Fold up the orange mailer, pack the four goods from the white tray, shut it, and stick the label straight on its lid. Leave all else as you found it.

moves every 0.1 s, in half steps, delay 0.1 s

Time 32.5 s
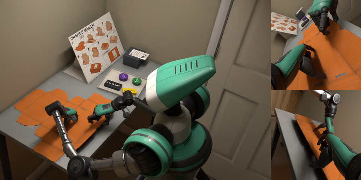C540 R492832573472596496405472486029t518516607i516576608m506544574r490540566l479539559e599834586 L457839569499600499455498411067t520509623i515398624m506456573r490459565l479460558e484805479

R439476539497522524500
R435488540497522524500t497502499
R433510542499520518500t497502499
R433532540501516511500
R453532528501510504500t497502499
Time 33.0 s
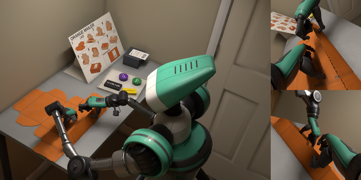C540 R475831583455589502411455504028t517517606i516576608m506544574r490540566l479539559e593835581 L457839569498600499455498411067t519509623i515398624m506456573r490459565l479460558e484805479

hold
R513496512500494506500
R545476517500480515500
R569474519499470518500
R581486522499466518500e613460573 Lt496495501
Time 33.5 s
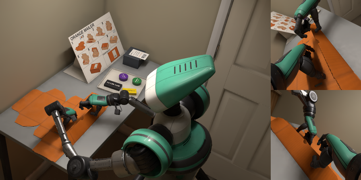C540 R482827587446584497416446495026t515519606i516576608m506544574r490540566l479539559e604833589 L456839569498600499455498411067t519509623i514398624m506456573r490459565l479460558e484805479

R576500527497468518500t499499500e612442576
R566508533496470515500t500499500e600430575
R556514538495470511500e572442549
R544518545495468509500t501499500e535472518
R519516543496464507500
